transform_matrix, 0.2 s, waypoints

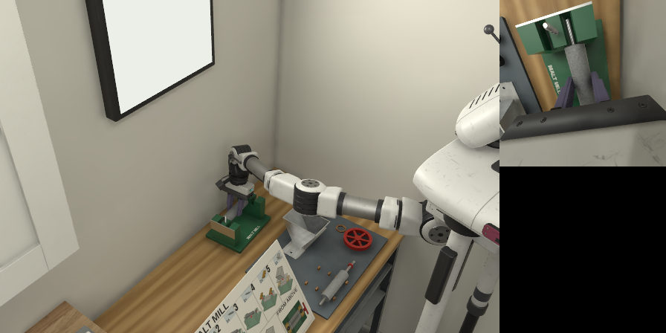R 886 205 89, -6 19 -98, 95 31 0, 31. Base. Camera -269 1091 1432, 61 -50 -62, -63 -78 1
matrix: -0.299 0.952 -0.064 0.886 0.934 0.306 0.186 0.205 0.197 -0.004 -0.980 0.089; gripper: 0.031
base: 0.000 0.000 0.000

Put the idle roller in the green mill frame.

matrix: -0.300 0.952 -0.066 0.884 0.933 0.307 0.189 0.205 0.200 -0.005 -0.980 0.089; gripper: 0.046
